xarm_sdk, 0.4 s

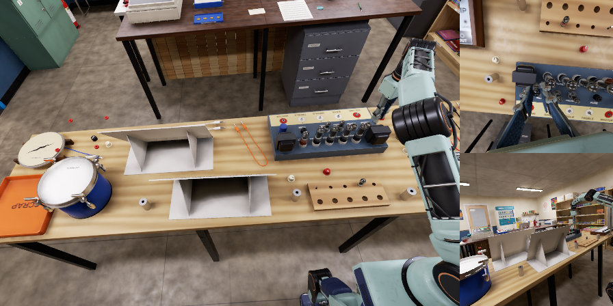R 628 -91 208, -1 -2 -100, -34 94 -2, 19. Base. Camera -17 503 945, 57 2 -82, -5 -100 -6
arm.set_servo_cartesian([628.4, -90.7, 208.4, -179.1, -0.8, -160.0])
arm.set_gripper_position(116)
base.move(0.0, 0.0, 0.0)

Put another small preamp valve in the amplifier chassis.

arm.set_servo_cartesian([689.2, -66.4, 150.9, -179.3, 0.4, -164.7])
arm.set_gripper_position(68)
base.move(-0.1, 0.1, 0.0)
